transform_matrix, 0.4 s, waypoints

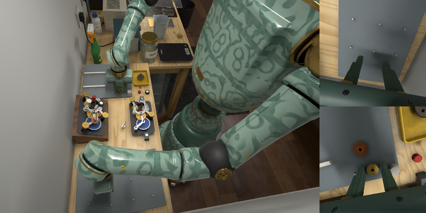R 431 -156 26, 1 0 -100, -99 14 -1, 31. L 516 260 99, 0 0 -100, 8 100 0, 40. Base. Camera 449 394 731, -22 -50 -84, -97 23 12
right matrix: -0.136 -0.991 0.011 0.431 -0.991 0.136 0.005 -0.156 -0.006 -0.010 -1.000 0.026; gripper: 0.031
left matrix: -0.997 0.076 0.004 0.516 0.076 0.997 0.003 0.260 -0.004 0.003 -1.000 0.099; gripper: 0.040
base: 0.000 0.000 0.000

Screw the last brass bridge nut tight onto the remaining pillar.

right matrix: -0.138 -0.990 0.009 0.431 -0.990 0.138 0.004 -0.156 -0.005 -0.008 -1.000 0.024; gripper: 0.013
left matrix: -0.996 0.085 0.004 0.516 0.085 0.996 0.001 0.260 -0.004 0.001 -1.000 0.099
